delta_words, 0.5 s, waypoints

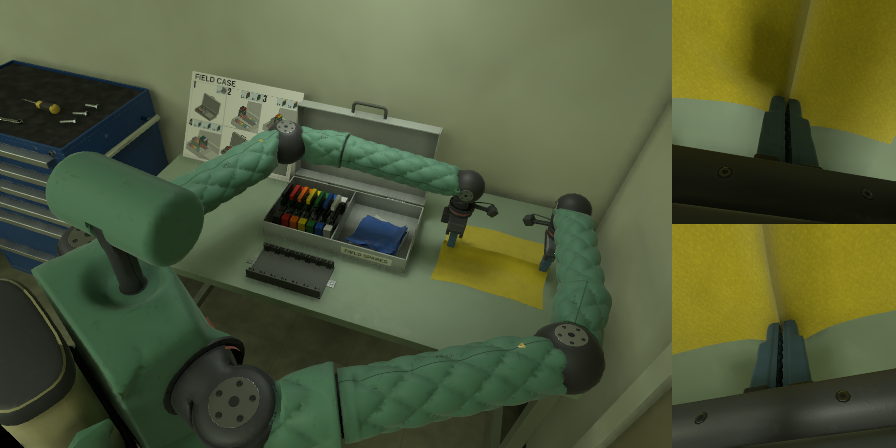R 615 951 869, 0 100 0, 34 0 94, 2. L 370 951 958, 0 100 1, -34 1 -94, 2. Base. Camera 1835, 2 68 73, 100 -3 0

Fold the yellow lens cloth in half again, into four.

R left 1 up 57 near 1 tipaway 0 close 2 L left 1 up 58 near 1 tipaway 0 close 2 B500500500
